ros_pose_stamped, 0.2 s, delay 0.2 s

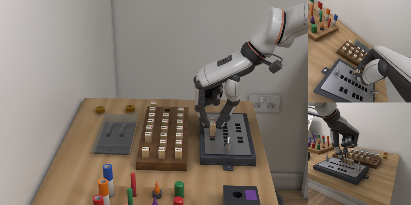R 350 -376 68, 4 -4 -100, 92 -38 6, 2, tips 22 49 176, 23 82 178, 10 64 89, -14 61 79, -31 60 72. Base. Camera 781 586 642, -25 -86 -44, -96 28 -2
pose: {position: {x: 0.3502, y: -0.3764, z: 0.0676}, orientation: {x: 0.831, y: 0.555, z: 0.008, w: 0.028}}
gripper: {position: 0.0022}
thumb: {thumb_x: 0.0217, thumb_y: 0.0495, thumb_z: 0.1764}
index: {index_x: 0.0231, index_y: 0.0815, index_z: 0.1781}
middle: {middle_x: 0.0096, middle_y: 0.0643, middle_z: 0.0890}
ring: {ring_x: -0.0142, ring_y: 0.0614, ring_z: 0.0790}
little: {little_x: -0.0314, little_y: 0.0599, little_z: 0.0722}
base: {forward: 0.0000, left: 0.0000, turn_left: 0.000}

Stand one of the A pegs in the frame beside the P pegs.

pose: {position: {x: 0.3496, y: -0.3767, z: 0.0575}, orientation: {x: 0.831, y: 0.555, z: 0.008, w: 0.029}}
gripper: {position: 0.0000}
thumb: {thumb_x: 0.0233, thumb_y: 0.0606, thumb_z: 0.1733}
index: {index_x: 0.0247, index_y: 0.0704, index_z: 0.1746}
middle: {middle_x: 0.0096, middle_y: 0.0643, middle_z: 0.0888}
ring: {ring_x: -0.0144, ring_y: 0.0619, ring_z: 0.0786}
little: {little_x: -0.0308, little_y: 0.0598, little_z: 0.0723}
base: {forward: -0.0002, left: 0.0000, turn_left: 0.000}
